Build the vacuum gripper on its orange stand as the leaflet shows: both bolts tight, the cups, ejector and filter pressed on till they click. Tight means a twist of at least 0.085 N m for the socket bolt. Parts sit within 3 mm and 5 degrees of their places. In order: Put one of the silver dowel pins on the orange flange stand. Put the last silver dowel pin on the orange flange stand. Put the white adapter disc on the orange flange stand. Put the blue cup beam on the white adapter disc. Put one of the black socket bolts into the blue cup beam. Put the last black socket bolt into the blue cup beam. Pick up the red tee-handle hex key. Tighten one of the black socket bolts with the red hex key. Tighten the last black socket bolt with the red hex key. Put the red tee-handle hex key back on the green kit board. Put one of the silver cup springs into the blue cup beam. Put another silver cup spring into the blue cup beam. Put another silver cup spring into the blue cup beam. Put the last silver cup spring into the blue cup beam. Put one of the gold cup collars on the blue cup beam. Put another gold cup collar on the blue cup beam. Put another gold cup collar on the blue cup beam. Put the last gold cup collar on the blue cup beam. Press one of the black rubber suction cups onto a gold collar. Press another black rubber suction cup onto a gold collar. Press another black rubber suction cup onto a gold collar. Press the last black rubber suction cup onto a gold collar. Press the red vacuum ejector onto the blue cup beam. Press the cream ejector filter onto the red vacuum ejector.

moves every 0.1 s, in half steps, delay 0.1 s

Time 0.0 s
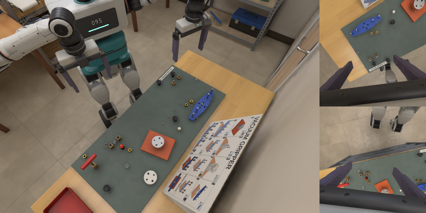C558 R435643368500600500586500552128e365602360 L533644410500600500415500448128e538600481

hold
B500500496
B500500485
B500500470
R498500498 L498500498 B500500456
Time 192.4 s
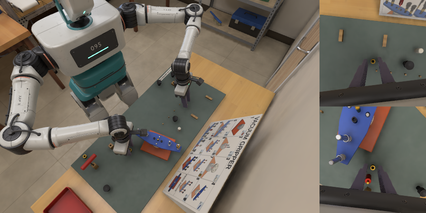C558 R466708320500600500487500401032e393631304 L537706383519598492462500407032e541630461

R500512500
R500510500
R500508500
hold
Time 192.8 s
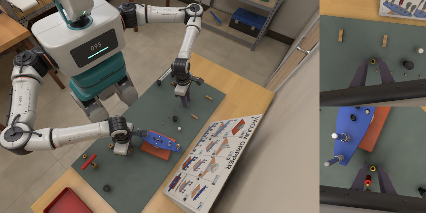C558 R466710320500600500487500401032e393632304 L537706383519598492462500407032e541630461

hold
hold
R500498500500500500468
hold
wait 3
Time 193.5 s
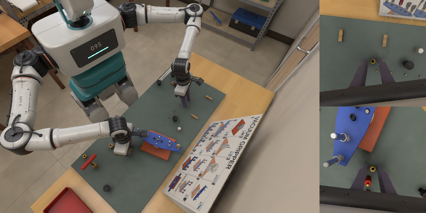C558 R466711320500600500487500401027e393633304 L537706383519598492462500407032e541630461

hold
R500494500
R500478500
R500454500
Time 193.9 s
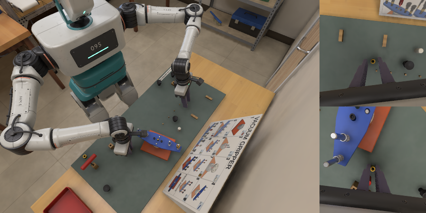C558 R466710320500600500487500401015e393632304 L537706383519598492462500407032e541630461

R500426500
R502406502
R510398506
R529410518e534452513
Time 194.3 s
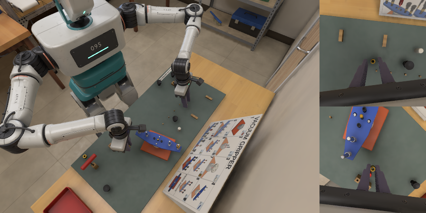C558 R466695320501600500487500401014e393626304 L537706383519598492462500407032e541630461

R557434535e562460523 Le500492498
R577456544
R585470549
R568486540
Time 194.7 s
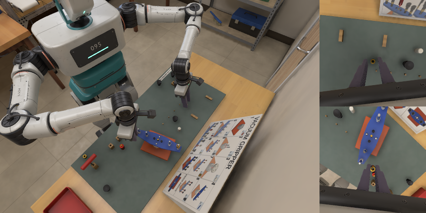C558 R477680327499600500487500401014e405617309 L537706383519598492462500407032e541629461

R538510522
R514522507 L500500500
R504516499
hold
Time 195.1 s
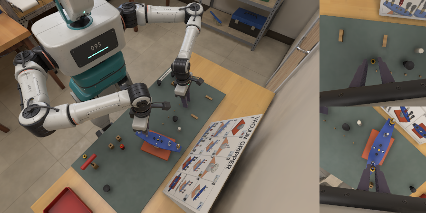C558 R487680332500600500487500401014e415618314 L537706383519598492462500408032e541629461

hold
hold
R498502500 L500502500
R498504500 L498506500
R498508500 L498508500
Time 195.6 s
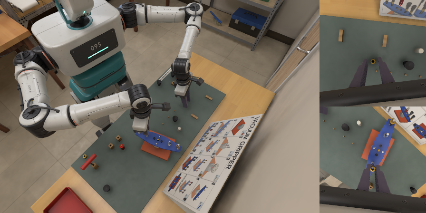C558 R487681332500600500487500401014e414618314 L537706383519598492462500407032e541629461

R498510500 L498510500
R498510500 L500512500
R500510500 L500510500
R500512500 L500510500
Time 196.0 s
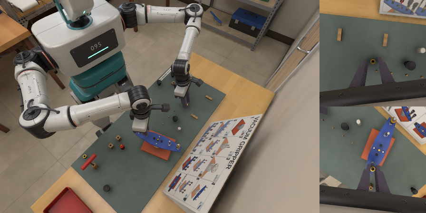C558 R487683332500600500487500401014e414619313 L537708384519598492462500407032e541630461

R500510500 L500510500
R500510500 L500508500
R500510500
R500510500
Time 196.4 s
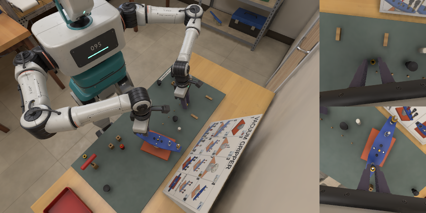C558 R487685332500600500487500401014e414620313 L537710384519598492462500407032e541630461

R500508500
R500508500
R500510500
R500510500
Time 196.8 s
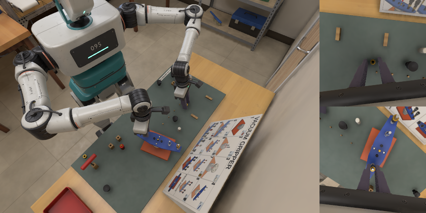C558 R487687332500600500487500401014e414621313 L537710383519598492462500407032e541631461

R500510500
R500508500
hold
hold
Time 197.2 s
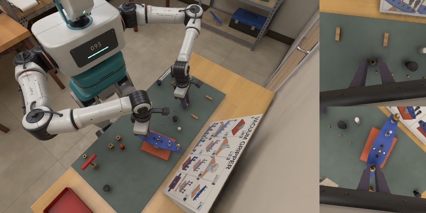C558 R487689332500600500487500401014e414622313 L537710384519598492462500407032e541631461

R500500500
hold
hold
hold
R500500500500500500514 L500500500500500500468
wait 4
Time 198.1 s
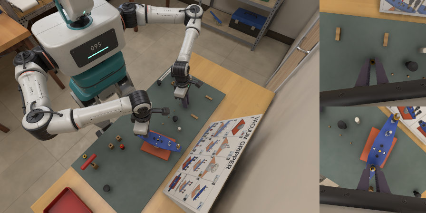C558 R487689332500600500487500401026e414622313 L537710384519598492462500407015e541631461

hold
R500496500 L500496500
R500484500 L500482500
R494468499 L497464495
R476448495 L491444477
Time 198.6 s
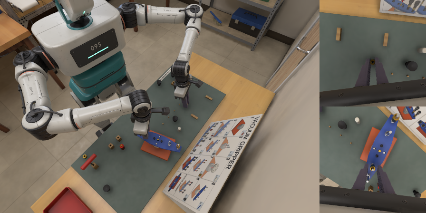C558 R487687332500600500487500401028e414621313 L537709384519598492462500407015e541630461

R456442487 L483436459
R428466479 L473444434
R408492473500500500504 L468460419
R401504471 L466464411
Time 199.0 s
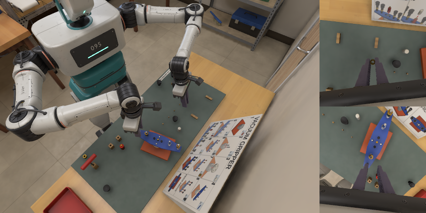C558 R477677330500600500487500401028e405617309 L534696375519598492462500408015e541625452

R400506473 L466466413
R400506473 L464464414
R400506473 L464464414
R400508473 L464466412
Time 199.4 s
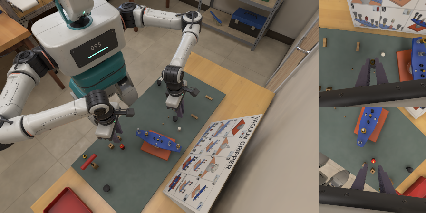C558 R456678324501600499487500401032e383618303 L526689356519598493462500407015e536622433

R400508473 L466466411
R399506471 L466464411
R399506471e396510521 L466466413
R402510473e398510529 L467472417
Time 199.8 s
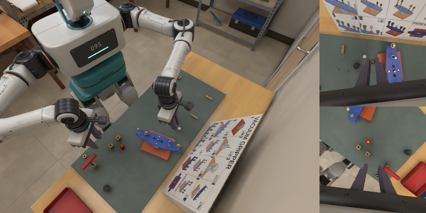C558 R434680317501600500487500401032e360622304 L518681336519598493462500407015e525619414

R413524476e411516532 L472484428
R441556484e442520525 L485506458
R469584490 L497520484
R489594496 L503518497
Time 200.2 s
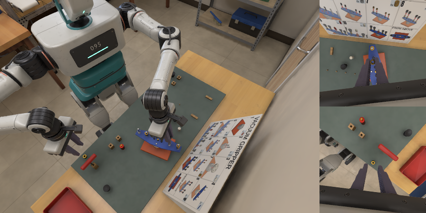C558 R416686312501600500487500401032e340625310 L512678322519598493462501407015e512618401

R496588499
R500564500
R502538500 L500500500
R502516500
